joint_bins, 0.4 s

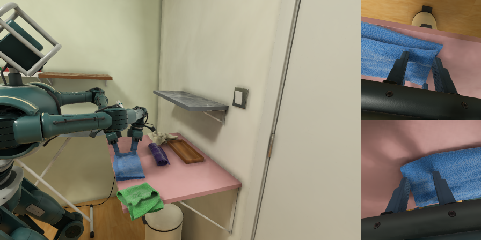R joints 91 -8 -100 56 104 -86 -114, 473 91 39, -15 0 -99, -5 -100 1, 40. L joints 91 35 -100 125 69 -82 88, 391 95 39, 26 -1 -96, 6 100 1, 40. Torso joints 330. Base. Camera 261 -924 490, 41 88 -26, 91 -41 7

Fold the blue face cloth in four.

122 125 126 122 124 131 126 92 122 127 124 125 120 132 128 93 128 128 128 128
